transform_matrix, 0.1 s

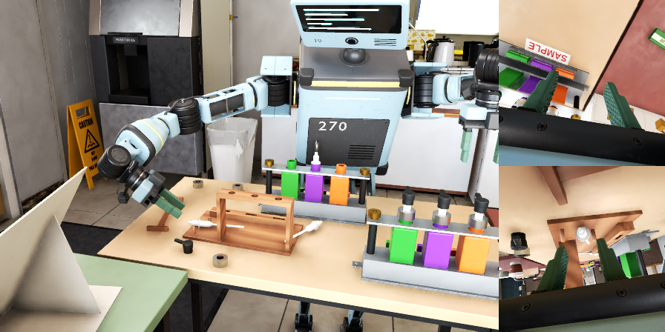R 524 -486 64, -6 77 -64, -100 -7 1, 39. L 561 250 250, -1 0 -100, 2 100 0, 62. Base. Camera 1571 -187 576, -94 -9 -34, -10 99 0
right matrix: 0.037 -0.998 -0.057 0.524 -0.638 -0.067 0.767 -0.486 -0.769 0.008 -0.639 0.064; gripper: 0.039
left matrix: -1.000 0.015 -0.005 0.561 0.015 1.000 0.002 0.250 0.005 0.002 -1.000 0.250; gripper: 0.062
base: 0.000 0.000 0.000

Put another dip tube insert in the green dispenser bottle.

right matrix: 0.051 -0.997 -0.057 0.524 -0.639 -0.077 0.765 -0.483 -0.767 -0.002 -0.641 0.057
left matrix: -1.000 0.015 -0.005 0.561 0.015 1.000 0.002 0.250 0.005 0.001 -1.000 0.251
